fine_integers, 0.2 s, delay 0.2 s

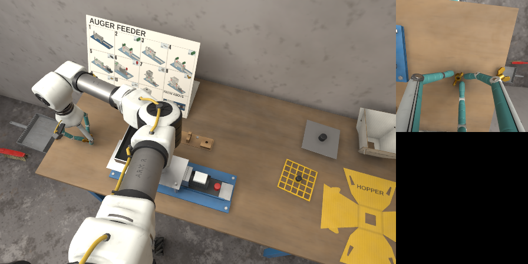R 535 32 13, 0 1 -100, 69 72 1, 25, tips 0 -31 199, 11 6 199, -11 6 199. Base. Camera 72 -327 933, 46 -6 -89, -5 -100 4
53482,3231,1285,-11693,-29124,-118,2475,0,-3064,19940,1116,603,19928,-1134,635,19940,0,0,0

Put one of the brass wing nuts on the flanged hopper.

52902,2411,1252,-13295,-28419,-115,2635,0,-2198,19940,1780,1036,19925,-1756,1066,19944,-2,-1,0
